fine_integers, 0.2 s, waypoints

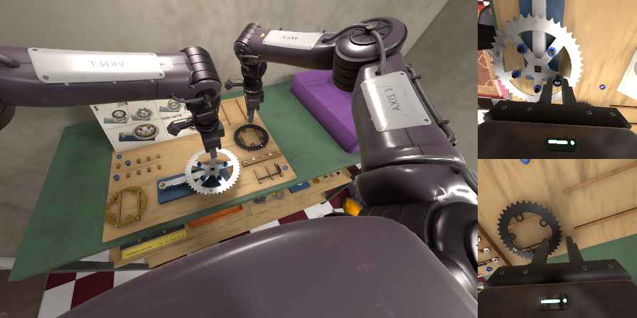R 619 -250 923, 0 0 -100, 97 -24 0, 34. L 463 -49 951, 0 0 -100, 100 0 0, 17. Base. Camera 125 -25 1388, 53 -19 -83, -33 -94 0
61852,-24967,92325,-24764,-19310,-3,3368,46269,-4925,95116,-22210,-22169,-7,1674,0,0,0

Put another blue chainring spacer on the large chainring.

61767,-24869,92430,-24745,-19362,-16,3368,46256,-4833,95138,-22210,-22170,-14,0,3,-2,2
